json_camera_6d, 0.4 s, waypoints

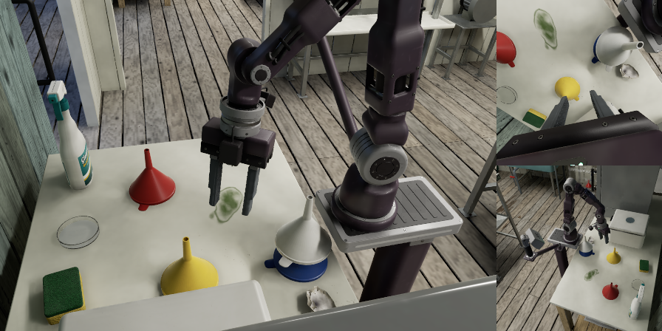R -31 64 727, -12 85 51, 95 25 -20, 50. Camera 692, 3 -79 -61
{"arm": {"position": [-0.031, 0.064, 0.727], "rotation": [0.303, -0.454, 0.838, 0.946, 0.253, -0.205], "gripper": 0.050}}

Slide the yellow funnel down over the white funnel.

{"arm": {"position": [-0.070, 0.086, 0.725], "rotation": [0.739, -0.102, 0.666, 0.593, 0.567, -0.572], "gripper": 0.050}}
